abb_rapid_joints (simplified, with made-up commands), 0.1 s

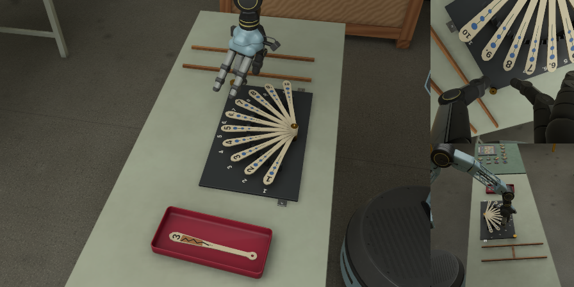R joints 31 35 13 101 -10 46 -60, 682 -253 99, -1 1 -100, 69 72 0, 40, tips 0 -36 176, 30 124 157, 0 27 178, -30 125 157. Torso joints 507. Camera 855 937 1008, -3 -70 -71, -100 8 -4
MoveAbsJ [31.5,35.4,12.5,100.7,-9.9,45.8,-60.3], v10, fine, tool0;
g_MoveTo 40.3;
Set_thumb [0.0,-36.5,175.6];
Set_index [30.3,124.2,157.5];
Set_middle [0.0,27.1,177.9];
Set_ring [-30.3,124.6,157.1];
Set_torso [506.9];

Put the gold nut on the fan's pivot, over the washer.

MoveAbsJ [32.0,37.5,11.3,97.3,-9.0,46.7,-58.4], v200, fine, tool0;
g_MoveTo 40.4;
Set_thumb [0.0,-33.4,175.6];
Set_index [30.3,125.3,157.1];
Set_middle [0.0,30.5,178.6];
Set_ring [-30.3,125.4,156.9];
